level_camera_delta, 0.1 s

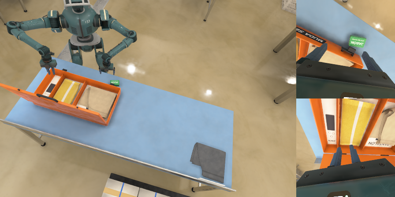R -621 1327 919, 2 97 -26, 100 0 9, 26. L -186 1426 1036, -1 100 -2, 100 1 2, 110. Base. Camera 1599, 12 87 48, 99 -14 0

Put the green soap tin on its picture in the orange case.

R500500500 L537530504502495499500 B500500500
